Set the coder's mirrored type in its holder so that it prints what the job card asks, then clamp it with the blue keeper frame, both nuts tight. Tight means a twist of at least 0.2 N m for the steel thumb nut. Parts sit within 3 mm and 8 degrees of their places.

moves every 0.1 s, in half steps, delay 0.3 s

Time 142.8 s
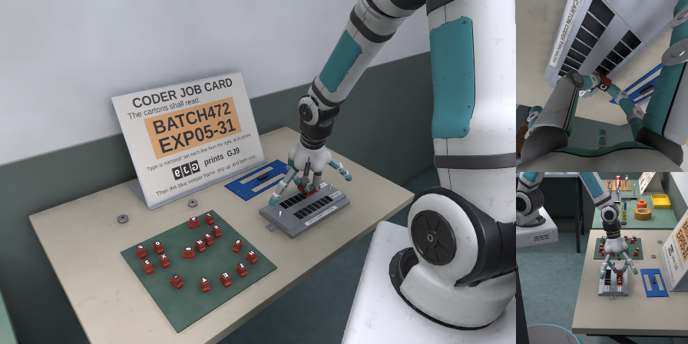C533 R540633448503597524461479590084t500483647i612464629m510512648r431595629l388464629e558491374

hold
hold
hold
R499498497
hold
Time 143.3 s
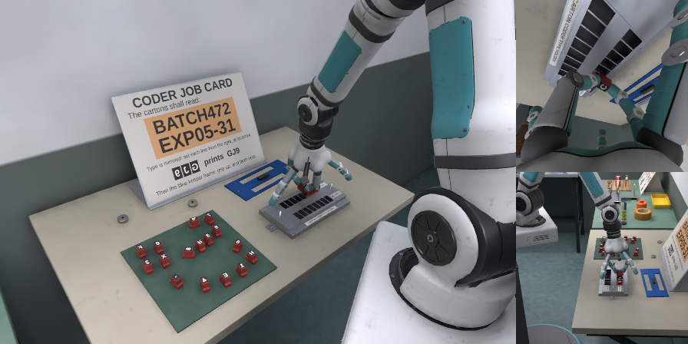C533 R540633448504597524461479590084t500483647i612464629m510512648r431595629l388464629e557491374

hold
R501500498
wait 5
R500504500492502494500
R500510500484504488500
R500512500487504491500
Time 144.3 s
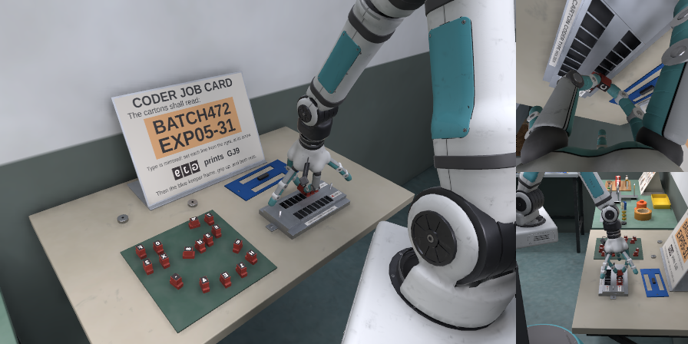C533 R539633447504597524461479590084t500483647i612464629m510512648r431595629l388464629e557491374

R500512500
R503508499
R504506497
R502502496
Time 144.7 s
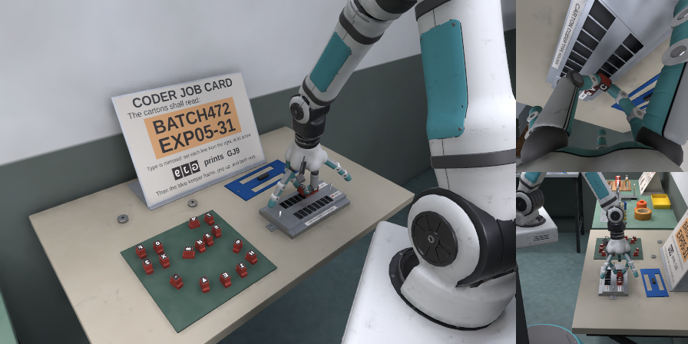C533 R539635447510598516462489592084t500483647i612464629m510512648r431595629l388464629e555494378

R500500496
R500500496
R500500496
R502502496
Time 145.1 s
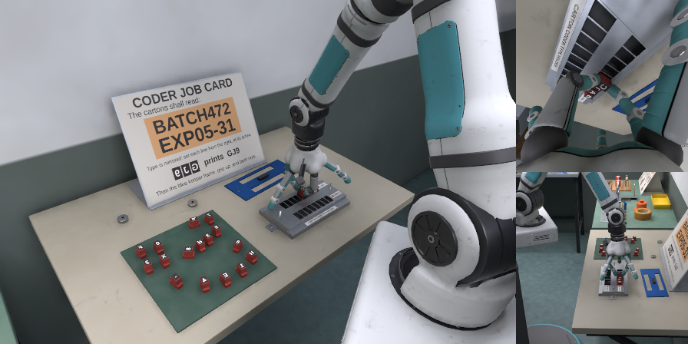C533 R539636447510598516462489592084t500483647i612464629m510512648r431595629l388464629e555494379

R501502498
hold
R502502501497500501500m497497498
R504504504489500504500m496498498
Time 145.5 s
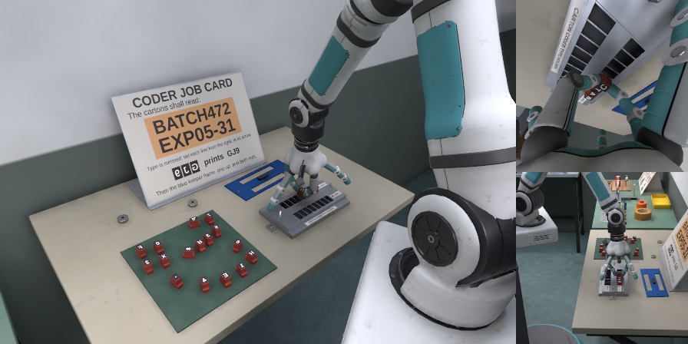C533 R539637447510598516462489592084t500483647i612464629m510513648r431595629l388464629e555494379

R506506505480500508500t500501498
R505508507479500510500
R504508506480500508500t500501499m499496499
R505508503486500506500m500498500
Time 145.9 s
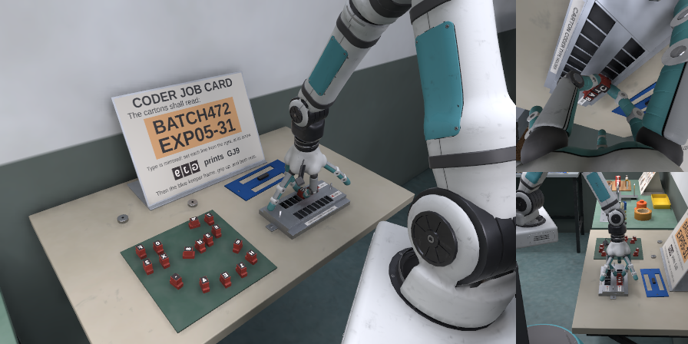C533 R540638447507599509462495592084t500483647i612464629m508514648r431595629l388464629e555496382

R504508500491498505500
hold
hold
hold
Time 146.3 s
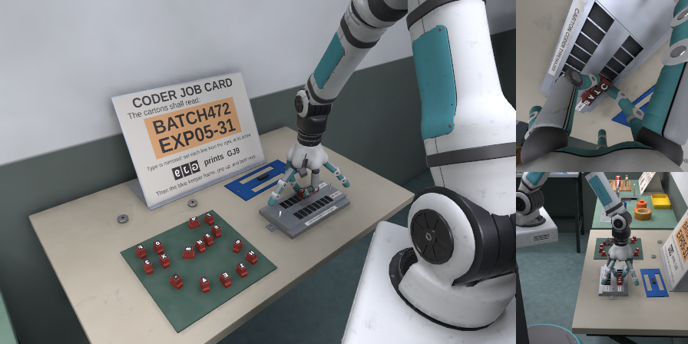C533 R539638448502600499462502593084t500482647i612464629m509512647r431595629l388464629e556498386

R503492499501500498500
R504480497504500496500
R503478495512502493500t500502500
R499480493521500490500t500503499
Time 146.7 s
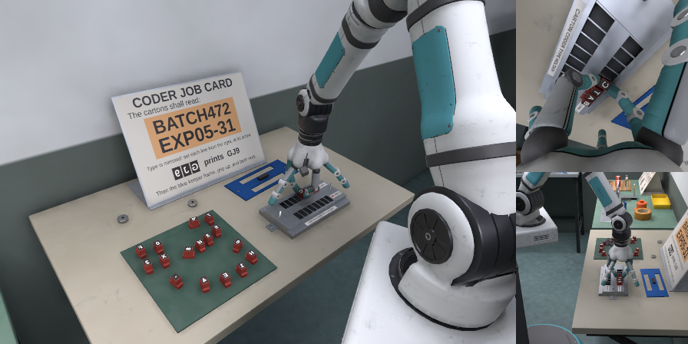C533 R539638448502600498462502592084t500482647i612464629m510512648r431595629l388464629e557498386

R497482492523500489500t500503500
R496486494521500493500
R497492496513500495500m499498499
Rt500503499
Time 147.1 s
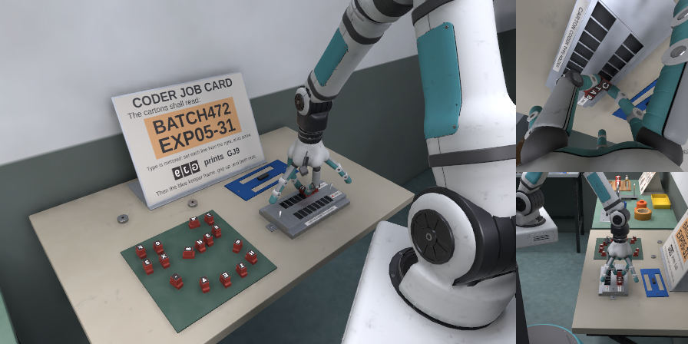C533 R540634448507599509462495592084t500483647i612464629m509513648r431595629l388464629e556494379

hold
hold
hold
hold
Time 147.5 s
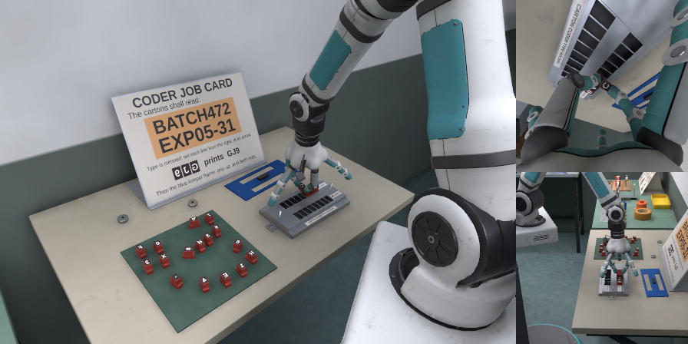C533 R539633447510598517462489592084t500484647i612464629m509514648r431595629l388464629e555493377

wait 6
R501494498
R501472498
R498452495
R476458468496500503500
R451478436495500506500
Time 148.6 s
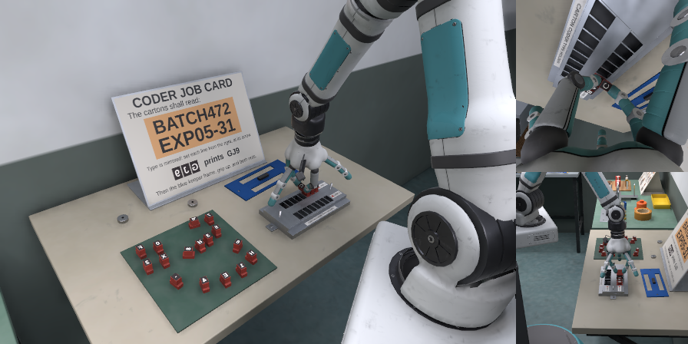C533 R539632447510598516462489592084t500484647i612464629m509514649r431595629l388464629e556492375

R434492416495500506500
R424500405492500507500
R421506398490500506500
R422506397489500508500
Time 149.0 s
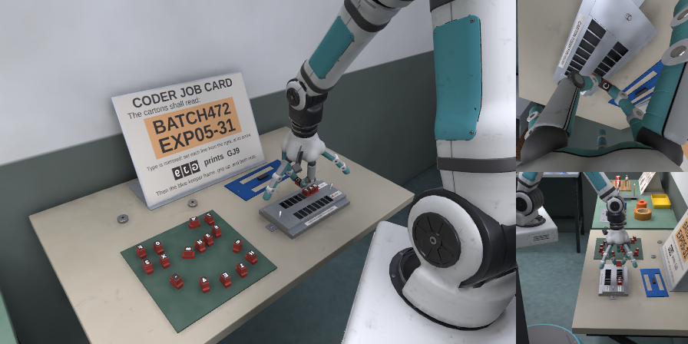C533 R532625438508599514462490592084t500484647i612464629m509514649r431595629l388464629e556488366

R421506398491500509500
R421506398491500509500
R421506398491500509500
R419504398491500509500
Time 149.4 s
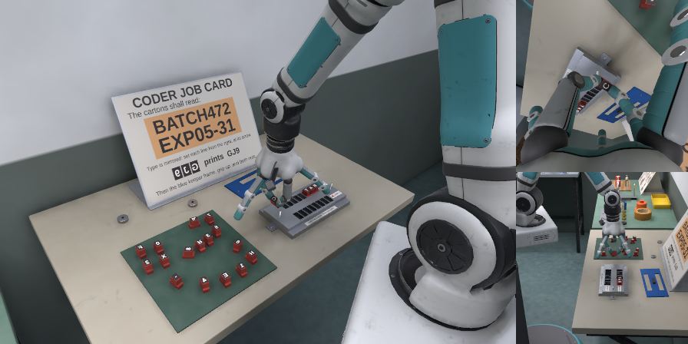C533 R515626417503600509462493592084t500484647i612464629m509514649r431595629l388464629e552486358

R419506398489500508500
R420506400488500510500
R420506400490500511500
R420504400491500509500
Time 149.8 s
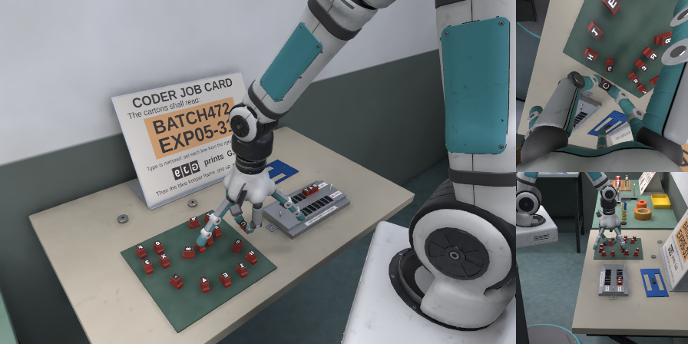C533 R497628394498600503463496593084t500484647i612464629m509514649r431595629l388464629e548486353

R425506403489500508500
R432512413489500508500
R450520438
R471526463496500504500
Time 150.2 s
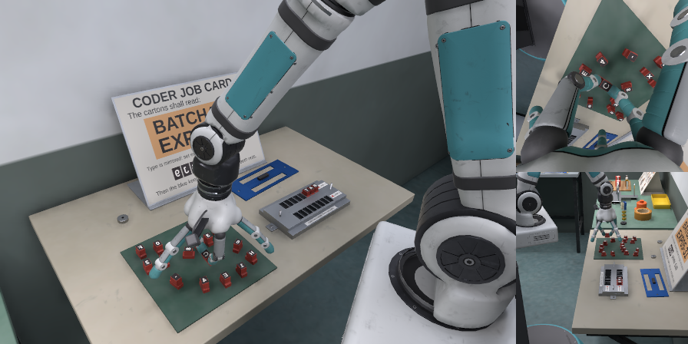C533 R480629373493600497463500593084t500484647i612464629m509514649r431595629l388464629e541487348

R489518486
hold
R502498501
hold
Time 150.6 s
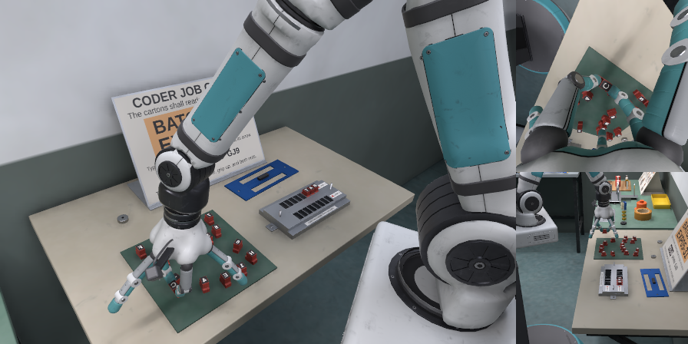C533 R470634361490599493463502593084t500484647i612464629m509514649r431595629l388464629e534490347

hold
hold
hold
hold
R504498502
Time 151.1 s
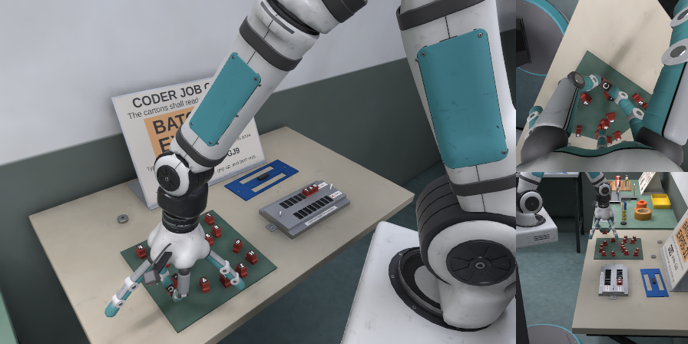C533 R470634361489599493463503593084t500484647i612464629m509514649r431595629l388464629e534490347

R505498503
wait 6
R501514503
R501528503501502503500
R501534503
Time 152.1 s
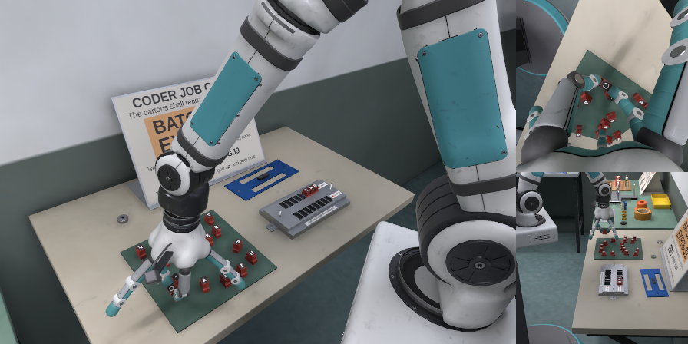C533 R470634361489599493463503593084t500484647i612464629m509514649r431595629l388464629e535490347

R502530501
R502518501
hold
hold
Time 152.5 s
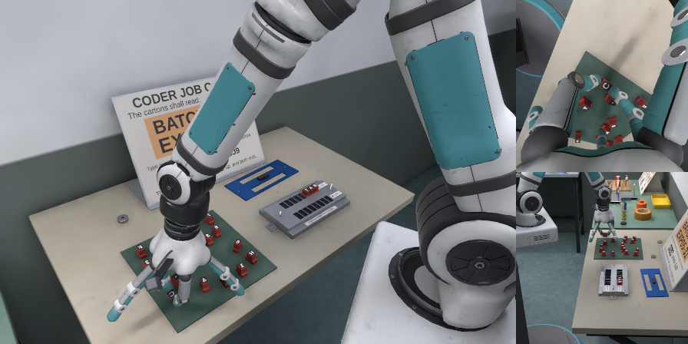C533 R470640361488599493463502593084t500484647i612464629m509514649r431595629l388464629e529493349

hold
Rt500498500m502501500
Rm503500500
Rt500498500m503500500
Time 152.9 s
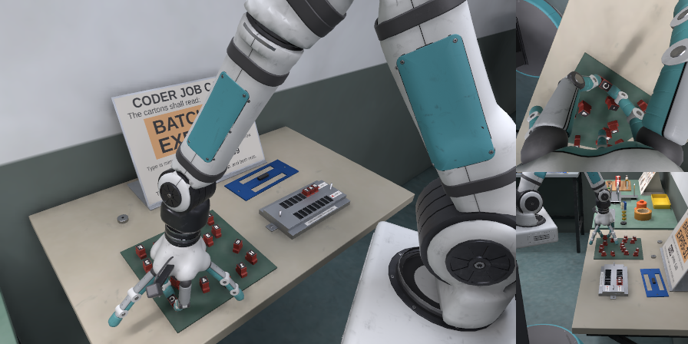C533 R470641361488599494463502593084t500484647i612464629m509514649r431595629l388464629e529493349

Rt500498500m502501500
Rt500498500
Rt500498500m500502500
Rt500498500m500502500
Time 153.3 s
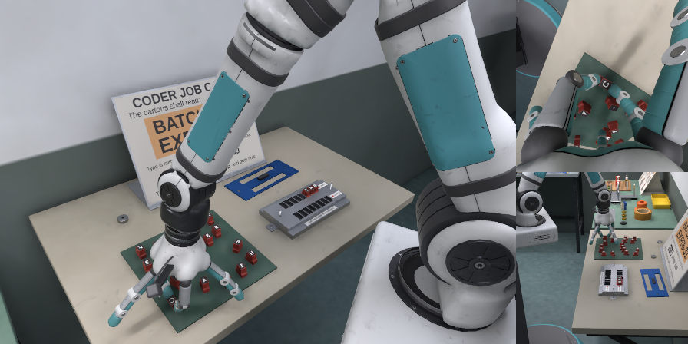C533 R470641361488599494463502593087t500482647i612464629m512514649r431595629l388464629e529493349

hold
Rt500498500m501502500
hold
Rt500499499
hold
R502494501501500498500
R502474501503500495500
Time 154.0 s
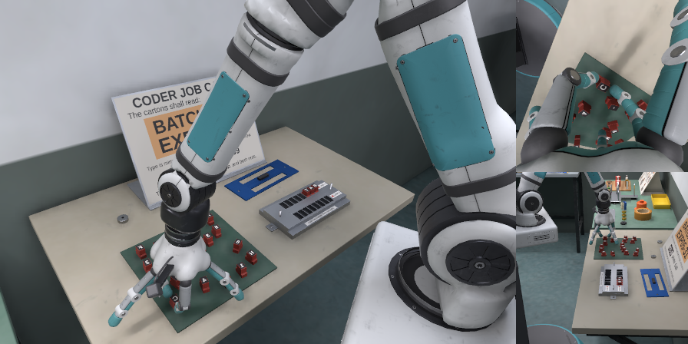C533 R470641361488599494463502593091t500478647i612464629m513518649r431595629l388464629e529493349

R500458500504500491500
R500472500507502486500
R497498501510502485500
R499506502507502490500
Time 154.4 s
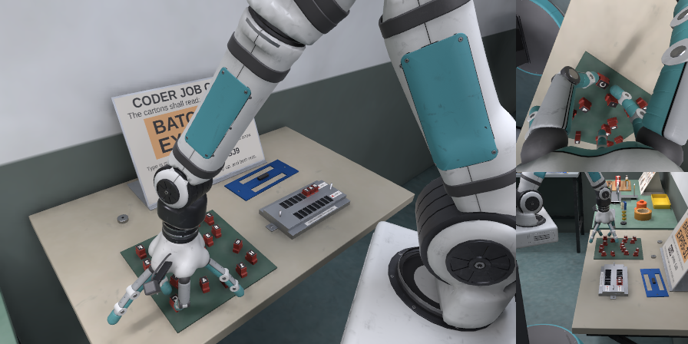C533 R470637361492600495463501593092t500478646i612464629m513518649r431595629l388464629e531491347

hold
R504498502
hold
hold
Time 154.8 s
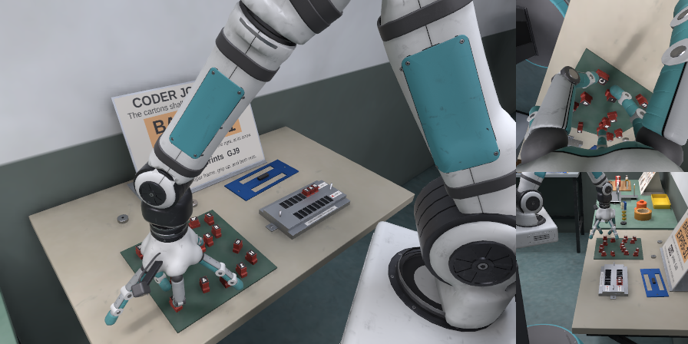C533 R469637361500600500465500594092t500478646i612464629m513518649r431595629l388464629e529492346

hold
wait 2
R504506502500494500500
R505514503499488497500
R505520503498490499500
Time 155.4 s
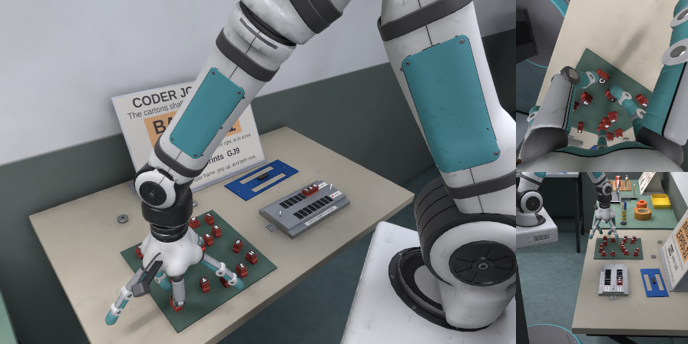C533 R469637361499600500465500594092t500478646i612464629m513518649r431595629l388464629e529492346

R504520502500496500500
R504514500
R502506501
hold
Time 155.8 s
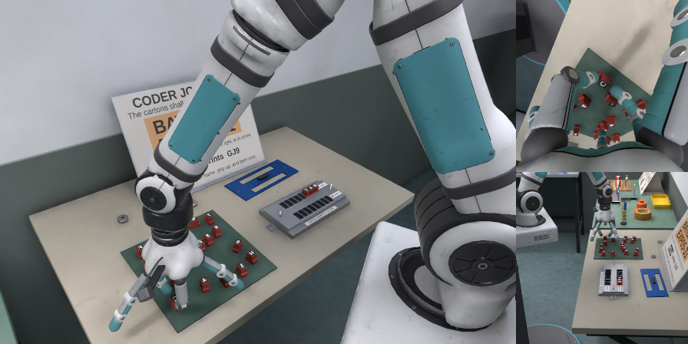C533 R470641362501600500459501591092t500478646i612464629m513518649r431595629l388464629e526494347

R502498501
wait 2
Rt500502500m499499500
hold
Rt500502500
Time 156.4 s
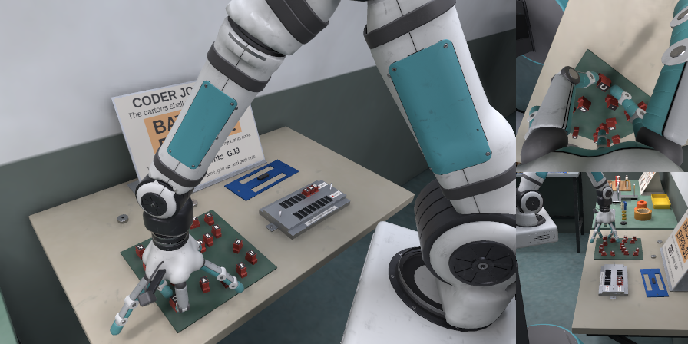C533 R470642362500600500459500591090t500480646i612464629m513517649r431595629l388464629e525495347

Rt500502500m499499500
Rt500502500m499499500
Rt500503500m499499500
Rm499499500
Rt500502500m499499500
Rm499498500
hold
Rm499498499
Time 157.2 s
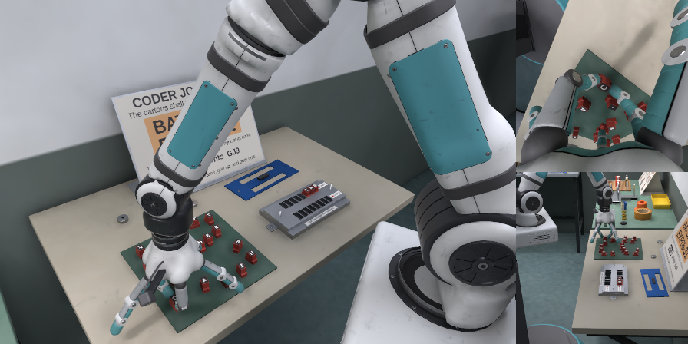C533 R470642362500600500459500591086t500483646i612464629m511516649r431595629l388464629e525495347

Rm498497499
hold
hold
Rt500501500
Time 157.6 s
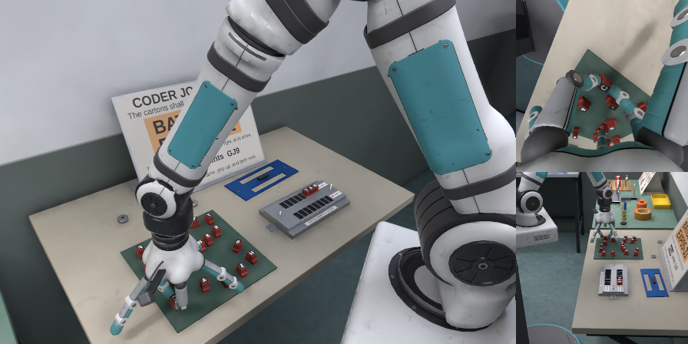C533 R470642362500600500459500591085t500483647i612464629m511514648r431595629l388464629e525495347

Rm498497498
Rt500502500
Rm498497498
R502494501
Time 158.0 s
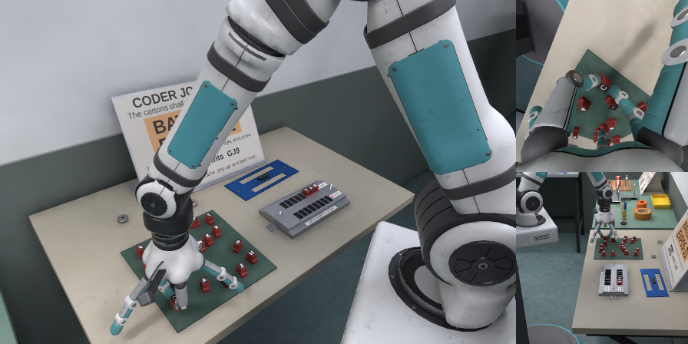C533 R470642362500600500459500591085t500483647i612464629m510514648r431595629l388464629e525495347

R502476501
R505454503
R516444517
R530450535501500498500
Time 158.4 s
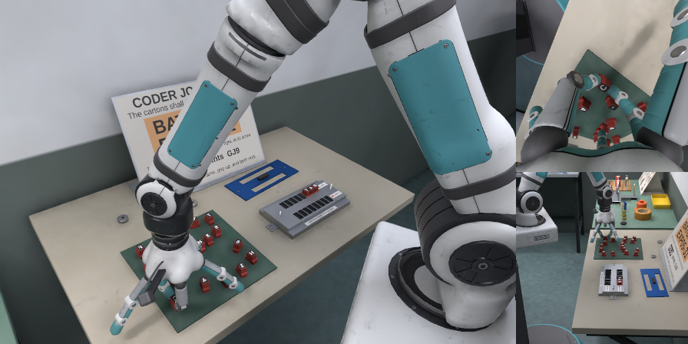C533 R470641362501600500459500591084t500483648i612464629m509514648r431595629l388464629e526494347

R549466560502500496500
R564482578501502494500
R572494589501502494500
R575498593503500495500
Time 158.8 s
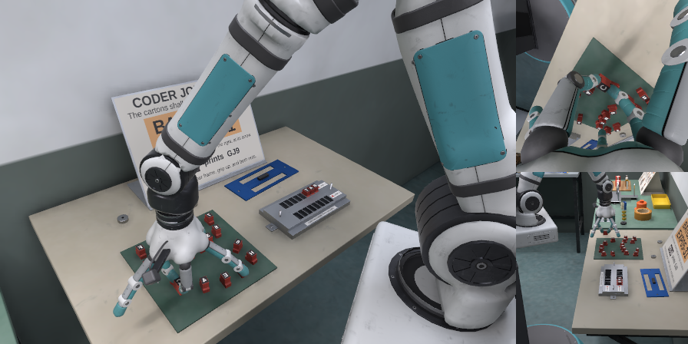C533 R474631367501600500459500591084t500483648i612464629m509514648r431595629l388464629e536489348

R577500594504500493500
R578500594504502493500
R577500596504502493500
R577500596504500493500
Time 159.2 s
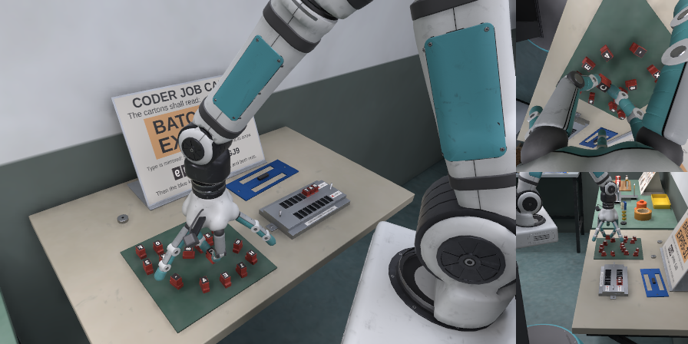C533 R489629386505600501460501592084t500483648i612464629m509514648r431595629l388464629e542488354

R577500594504500493500
R577500594505502494500
R576500595505502494500
R576500595504500493500
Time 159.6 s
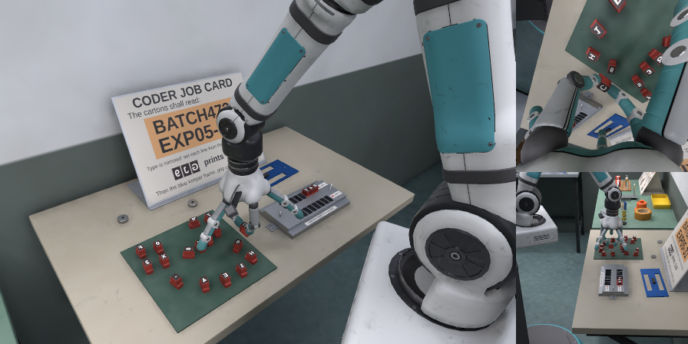C533 R506630406509600502461502592084t500483648i612464629m509514648r431595629l388464629e546488361

R576500595504500491500
R577502594504500491500
R571502586504502493500
R564504578503502495500
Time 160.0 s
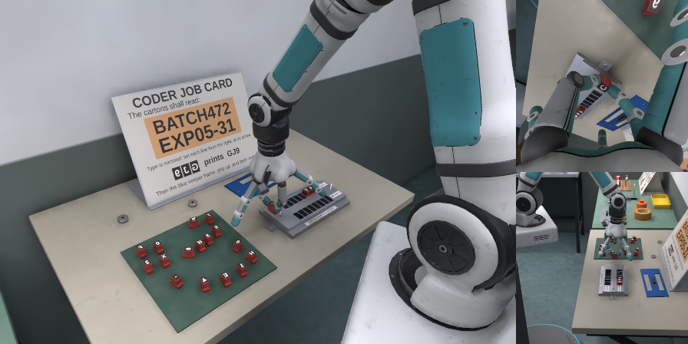C533 R522630426513599504461502592084t500483648i612464629m509514648r431595629l388464629e550491370

R549510560503500495500
R531516537
R514510518
R504502504503500499500
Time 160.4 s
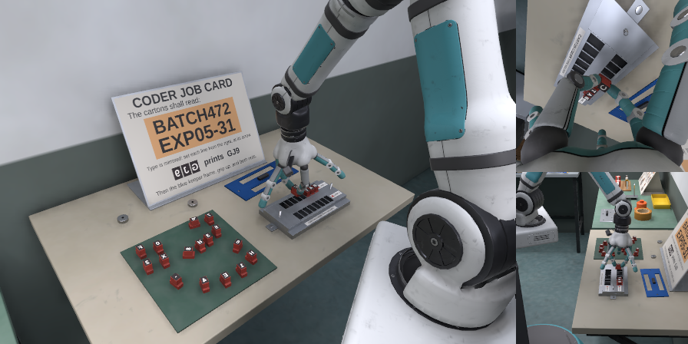C533 R536631444518598505462502593084t500483648i612464629m509514648r431595629l388464629e553495379

hold
hold
hold
hold
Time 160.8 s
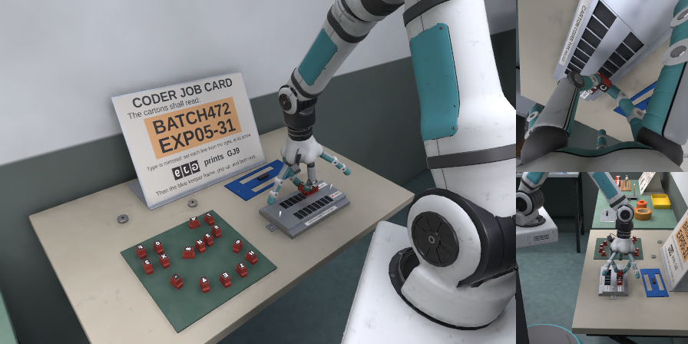C533 R539633448519598506462502593084t500483648i612464629m509514648r431595629l388464629e553496381

hold
R499498497
hold
hold
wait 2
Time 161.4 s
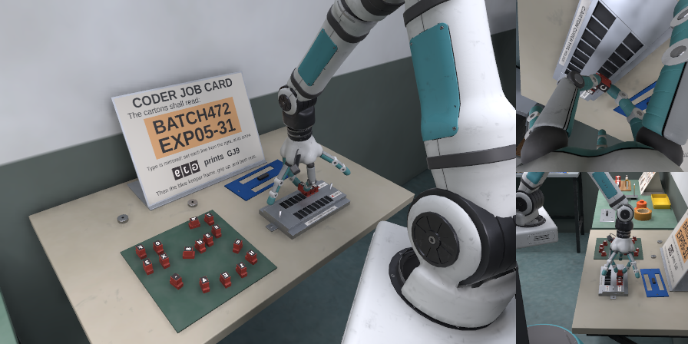C533 R539633448519598506462501593084t500483648i612464629m509514648r431595629l388464629e553496381

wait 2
R501500498493500496500
R501502498487498494500
R500506500
R500510500
R502512496
R502510496
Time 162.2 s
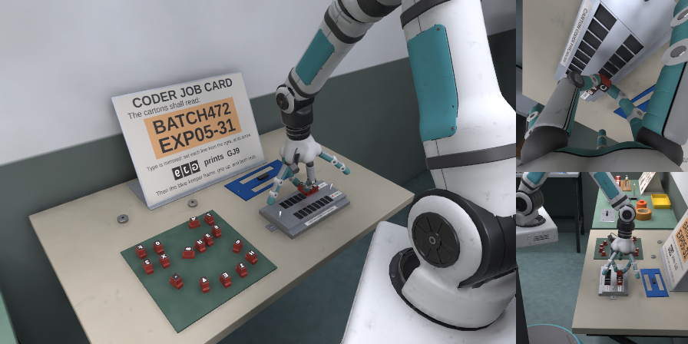C533 R539633448522598501462508592084t500483648i612464629m509514648r431595629l388464629e551497383

R501506498
hold
hold
hold
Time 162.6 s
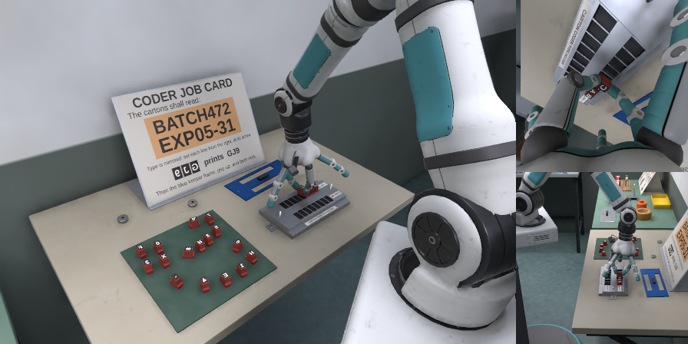C533 R539636448522598501462508592084t500483648i612464629m509514648r431595629l388464629e551498384

R503500499501500498500
R503502499
R501502498
R499500497
R500500496
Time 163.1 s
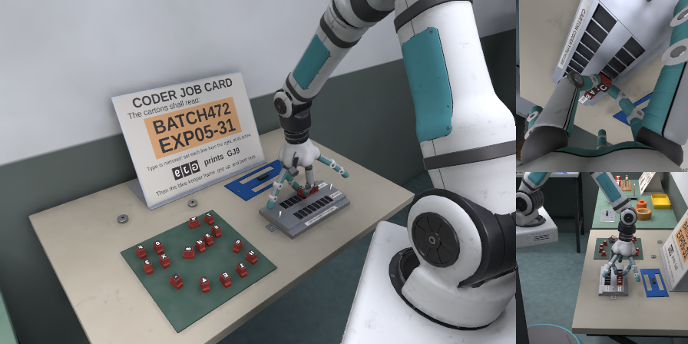C533 R539636448522597501462508592084t500483648i612464629m509514648r431595629l388464629e550499385

R500500496
hold
R500498500
R499500502
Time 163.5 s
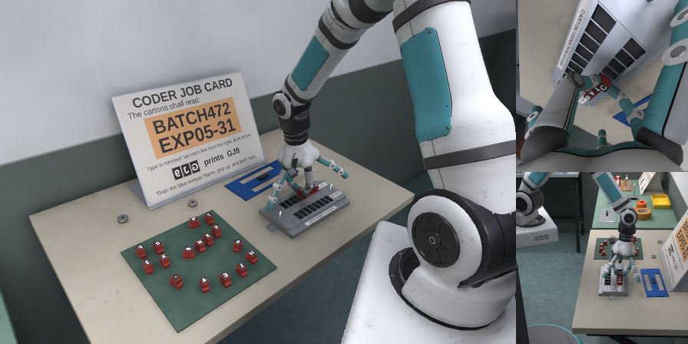C533 R538637447522597501462508592084t500483648i612464629m509514648r431595629l388464629e550499385

hold
R500500500
R501502498
hold
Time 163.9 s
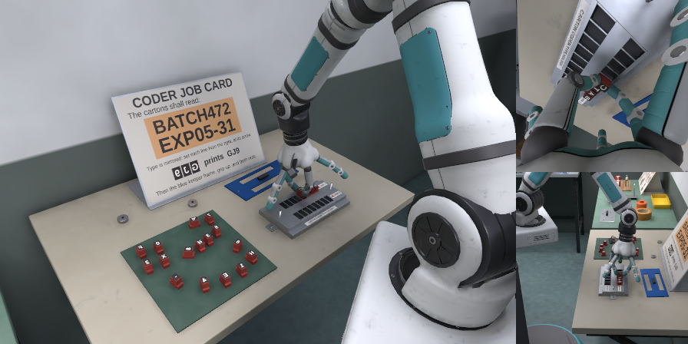C533 R538637448522597501462508592084t500483648i612464629m509513648r431595629l388464629e550499385

hold
hold
R503500499499500502500
R504502500499500506500
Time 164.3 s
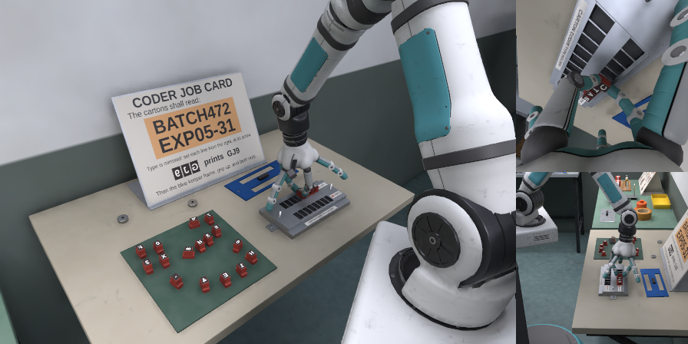C533 R538637448522597501462508592084t500483648i612464629m509513648r431595629l388464629e550499385

R507504499497500514500
R509504500496498522500
R511504501497498523500
R511504501498500521500
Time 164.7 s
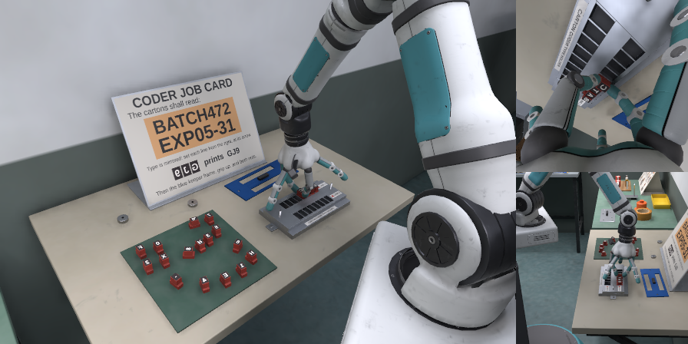C533 R538638448517598500461507592084t500483648i612464629m509513648r431595629l388464629e551499386

R507502499497500514500
R503500499498500508500
R501500498t500500499m499498500
Rt500499499m500498500
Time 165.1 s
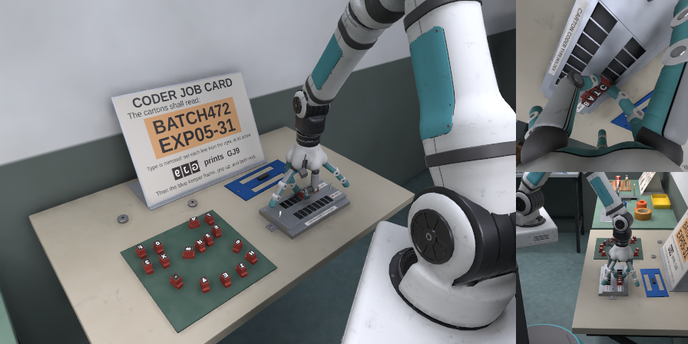C533 R540639448503600498460503592084t500483648i612464629m509513648r431595629l388464629e556498386

Rt500499499
Rt500501499m500497500
Rt500500499m501499499
Rt500498499m502501500
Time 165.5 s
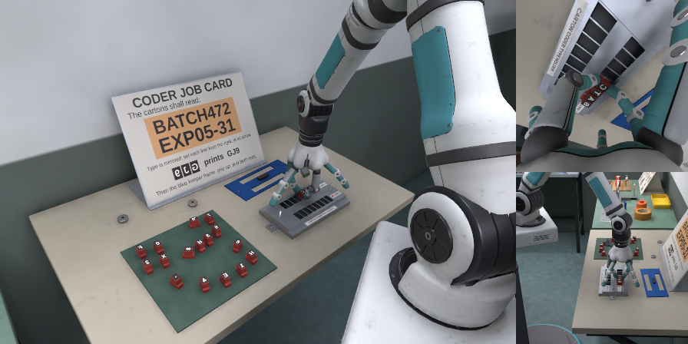C533 R540639448501600498460503592085t500482647i612464629m509513648r431595629l388464629e557498386

hold
Rt500497500
Rt500497501m502502501
hold
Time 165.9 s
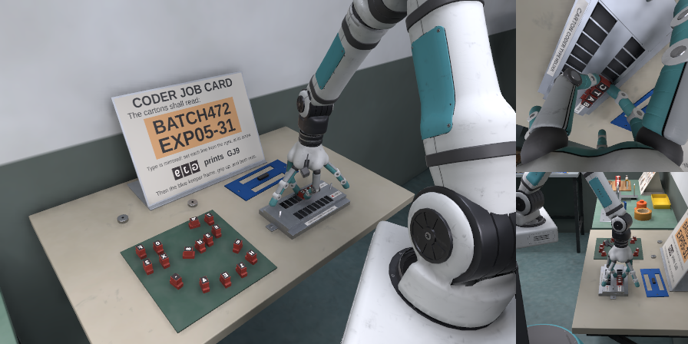C533 R540639448501600498460503592086t500480646i612464629m509513647r431595629l388464629e557498386

Rm502503502
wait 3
R499476497500496500500
R497454492500488500500m502502501
R487460476499466502500m501501500
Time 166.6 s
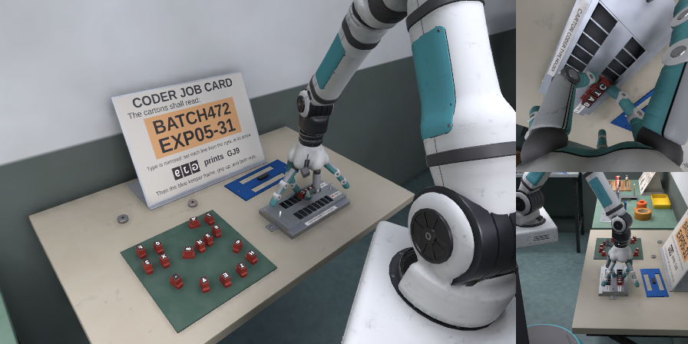C533 R540639448501600498460503592088t500478647i612464629m509514648r431595629l388464629e557498386

R477482460499442502500m501501500
R472494453501428503500
R469498449499420502500m501501500
R468500446499418502500m501501500
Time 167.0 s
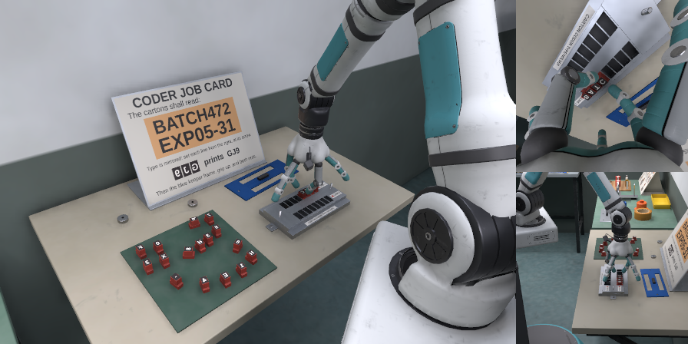C533 R538633445501600498444503583090t500478647i612464629m511516649r431595629l388464629e557494380

R468500446499418502500m501501500
R468500446499418502500m501501500
R468500448499418502500m501501500
R468500446499418502500m501501500
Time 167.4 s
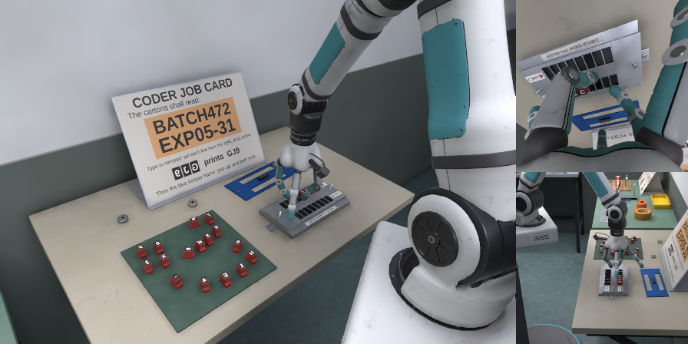C533 R531633434501600499407502537091t500478647i612464629m512517649r431595629l388464629e555491374

R470500447499418502500m501501500
R470500447499418502500
R468500446499418502500
R468498446499418502500
